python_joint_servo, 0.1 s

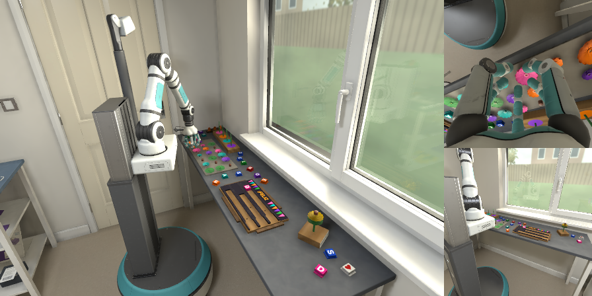R joints -64 22 126 -1 32 40, 243 374 70, 0 -1 -100, 91 42 0, 39, tips 0 -27 147, 26 -9 146, 16 22 146, -16 23 147, -26 -9 147. Torso joints 647. Base. Camera 322 -1225 776, 7 90 -42, 99 -11 -6
arm.servo_j([-1.118, 0.393, 2.195, -0.011, 0.561, 0.696])
arm.gripper.move(0.039)
arm.move_thumb(0.000, -0.027, 0.147)
arm.move_index(0.026, -0.009, 0.146)
arm.move_middle(0.016, 0.022, 0.146)
arm.move_ring(-0.016, 0.023, 0.147)
arm.move_little(-0.026, -0.009, 0.147)
torso.move(0.647)
base.move(0.000, 0.000, 0.000)

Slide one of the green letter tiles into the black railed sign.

arm.servo_j([-1.191, 0.494, 2.018, -0.002, 0.629, 0.889])
arm.gripper.move(0.038)
arm.move_thumb(0.000, -0.027, 0.146)
arm.move_index(0.025, -0.008, 0.146)
arm.move_ring(-0.015, 0.022, 0.146)
